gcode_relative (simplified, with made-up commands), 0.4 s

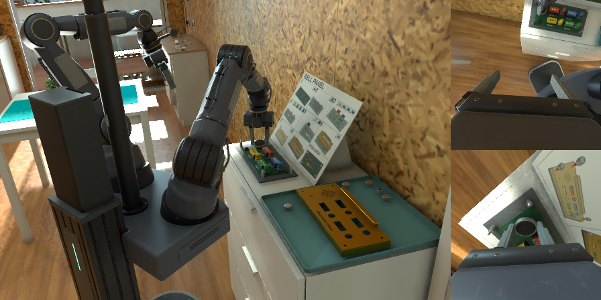R 573 -1 849, 0 0 -100, 42 -91 1, 46. L 336 213 1123, 27 -15 -95, -50 -86 0, 110. Base. Camera -556 -875 1493, 66 62 -43, 66 -75 -7

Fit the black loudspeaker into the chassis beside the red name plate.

T1 G91 G1 X1.8 Y-0.6 Z3.9 A0.0 B0.0 C0.0 S36.1
T2 G91 G1 X0.0 Y0.2 Z0.0
